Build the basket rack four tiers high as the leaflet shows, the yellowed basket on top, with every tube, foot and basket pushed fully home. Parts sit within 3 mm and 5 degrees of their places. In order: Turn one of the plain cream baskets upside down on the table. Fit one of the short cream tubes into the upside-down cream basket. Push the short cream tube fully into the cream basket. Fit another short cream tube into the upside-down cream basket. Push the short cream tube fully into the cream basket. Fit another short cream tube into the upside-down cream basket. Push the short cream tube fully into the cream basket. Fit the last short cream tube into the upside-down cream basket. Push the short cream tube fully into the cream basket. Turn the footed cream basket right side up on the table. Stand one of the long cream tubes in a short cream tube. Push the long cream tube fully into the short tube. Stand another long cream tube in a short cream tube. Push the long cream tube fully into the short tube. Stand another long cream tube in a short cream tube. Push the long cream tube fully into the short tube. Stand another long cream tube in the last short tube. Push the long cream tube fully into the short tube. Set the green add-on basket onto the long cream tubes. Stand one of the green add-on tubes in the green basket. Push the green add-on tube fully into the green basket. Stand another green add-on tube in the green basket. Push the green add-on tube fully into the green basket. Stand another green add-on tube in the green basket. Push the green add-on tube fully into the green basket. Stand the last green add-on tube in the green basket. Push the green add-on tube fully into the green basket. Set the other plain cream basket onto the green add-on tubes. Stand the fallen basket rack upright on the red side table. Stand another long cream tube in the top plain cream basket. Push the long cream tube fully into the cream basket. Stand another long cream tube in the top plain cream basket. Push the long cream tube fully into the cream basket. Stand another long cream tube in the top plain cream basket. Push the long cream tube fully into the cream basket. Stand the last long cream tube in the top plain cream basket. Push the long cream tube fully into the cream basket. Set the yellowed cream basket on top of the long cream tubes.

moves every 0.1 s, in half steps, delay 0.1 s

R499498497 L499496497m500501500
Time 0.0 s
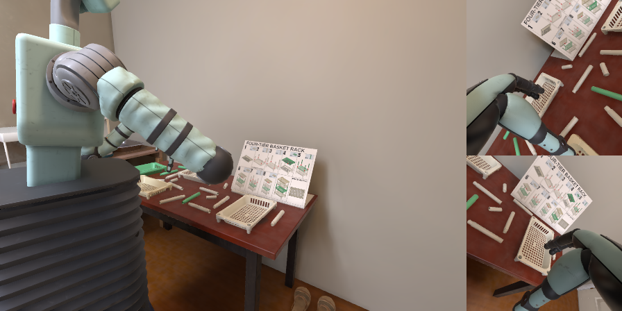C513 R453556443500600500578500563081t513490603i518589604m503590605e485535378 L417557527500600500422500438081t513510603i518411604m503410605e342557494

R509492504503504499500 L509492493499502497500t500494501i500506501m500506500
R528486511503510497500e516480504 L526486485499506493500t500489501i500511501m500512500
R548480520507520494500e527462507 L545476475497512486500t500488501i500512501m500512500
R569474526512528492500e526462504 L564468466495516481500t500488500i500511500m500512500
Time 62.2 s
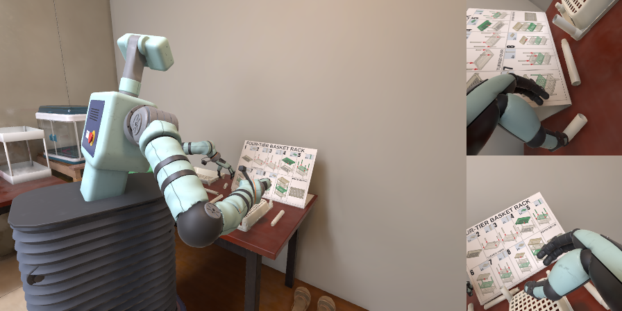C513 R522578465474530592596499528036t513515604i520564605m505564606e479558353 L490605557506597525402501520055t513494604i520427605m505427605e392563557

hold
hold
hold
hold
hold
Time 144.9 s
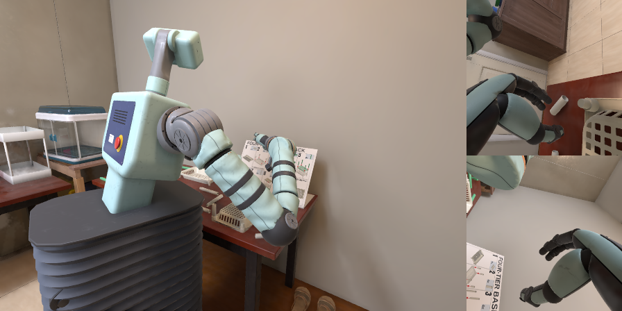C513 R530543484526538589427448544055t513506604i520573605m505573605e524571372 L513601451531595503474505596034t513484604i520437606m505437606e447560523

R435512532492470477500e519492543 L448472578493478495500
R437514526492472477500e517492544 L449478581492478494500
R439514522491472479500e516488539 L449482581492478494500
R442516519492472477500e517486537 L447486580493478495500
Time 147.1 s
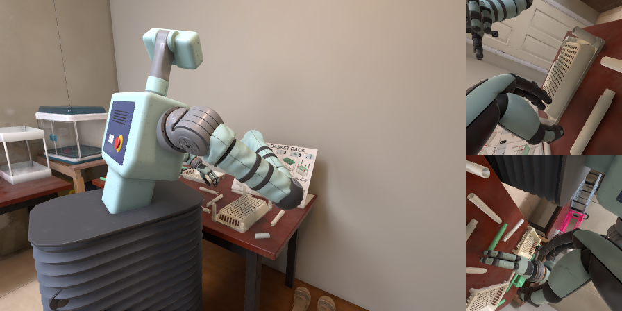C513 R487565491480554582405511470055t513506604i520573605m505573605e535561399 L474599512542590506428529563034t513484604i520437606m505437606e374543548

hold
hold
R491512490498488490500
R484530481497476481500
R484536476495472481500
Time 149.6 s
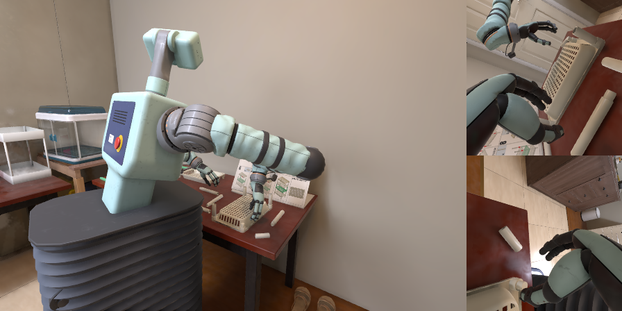C513 R519602444470595508505510401055t513506604i520573605m505573605e547538397 L475599512542590506428529563034t513484604i520437606m505437606e375544548

R539524469488488493500e496512494
R524524479
R510516491497498497500
R502508496
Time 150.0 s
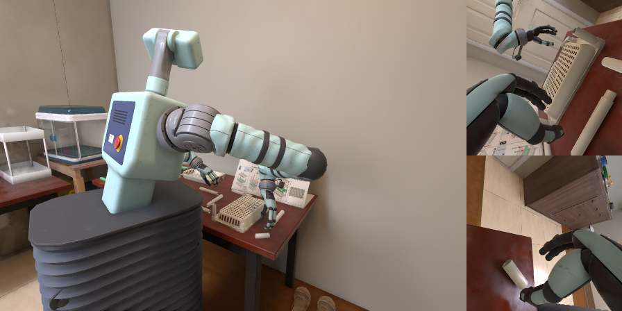C513 R528606437474596497515501401055t513506604i520573605m505573605e547538394 L475599512542590506428529563034t513484604i520437606m505437606e375544548

hold
hold
hold
R501510498500502500500t500506500i500495500m500495500
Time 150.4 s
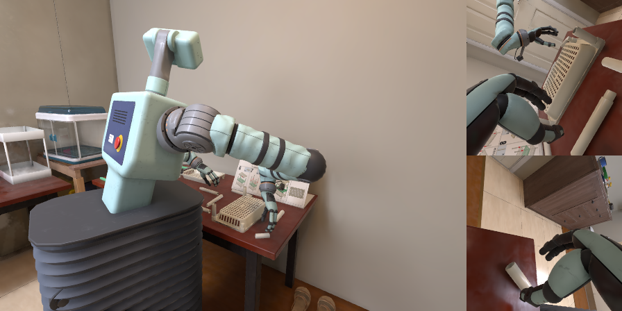C513 R529608436475597496515500401055t513506604i520573605m505573605e547539395 L475599512542590506428529563034t513484604i520437606m505437606e375544548

R503524499500504500500
R504530502500506500500i500495500m500495500
R502532501t500505500i500495500m500495500
R501528498501502498500i500495500m500495500
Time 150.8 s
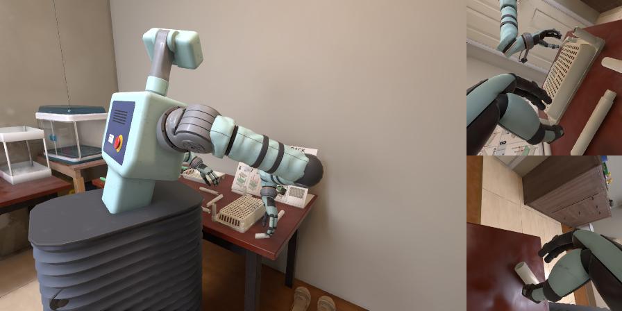C513 R530614437474597497512500401044t513511604i520567605m505568605e545543395 L475599512542590506428529563034t513484604i520437606m505437606e375544548

R499520497t500504500i500495500m500495500
R500512500t500504500i500495500m500495500
R498508499t500504500i500495500m500495500
R499502497500500500500t500504500i500495500m500495500
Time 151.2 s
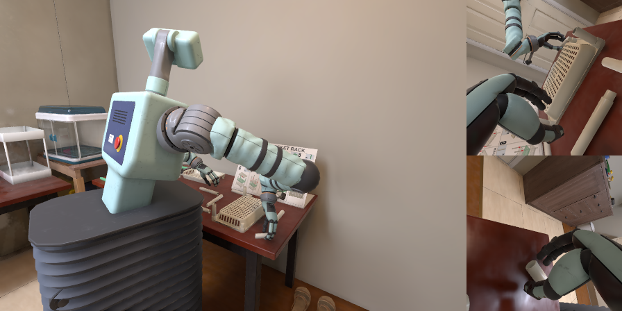C513 R530618437475597497511500401033t513516604i520561605m505562605e544547395 L475599512542590506428529563034t513484604i520437606m505437606e375544548

Rt500504500i500495500m500495500
Rt500504500i500495500m500495500
Rt500504500i500495500m500495500
Rt500504500i500495500m500495500
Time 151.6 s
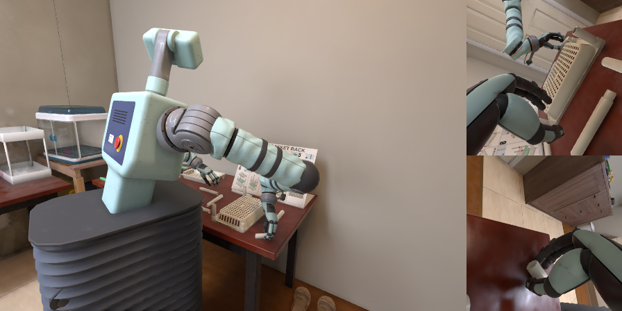C513 R530619437475597497511500401022t513520604i520555605m505555605e544547395 L475599512542590506428529563034t513484604i520437606m505437606e375544548

Rt500504500i500495500m500495500
Rt500504500i500495500m500495500
Rt499500500i500495500m500495500
R498492499t500504499i499498499m500499499
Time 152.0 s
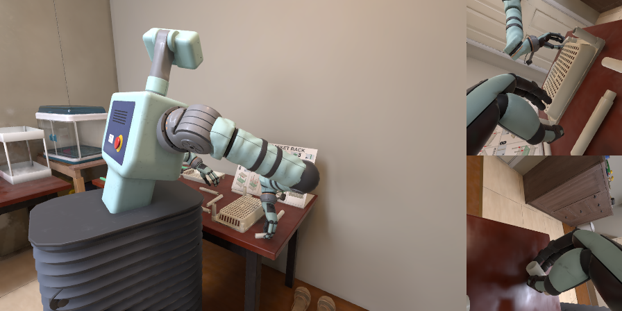C513 R530619437475597497511500401015t513523605i520550606m505550606e544547395 L475599512542590506428529563034t513484604i520437606m505437606e375544548

R498484499t501510497i499497498m500497498
R500470500t502517495i499495498m500496497
R500458500m500494497
R499454497i499492497
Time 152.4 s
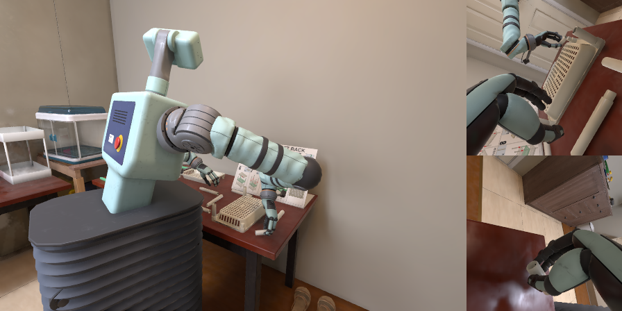C513 R530613437475597497511500401012t513525604i520550606m506550605e546543395 L475599512542590506428529563034t513484604i520437606m505437606e375544548

R499460497t501514496m499493497
R501476498
hold
hold
